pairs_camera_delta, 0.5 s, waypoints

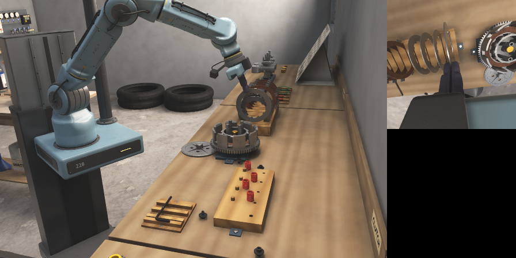R 175 -134 1186, 41 89 20, -31 34 -89, 1. Base. Camera 460, -5 -93 -35

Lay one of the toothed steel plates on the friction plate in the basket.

position x=-20 y=-27 z=-32 rotation rx=-17.3 ry=-4.9 rz=+1.3 grip=-1 | base forward=+0 left=+0 turn_left=+0.0
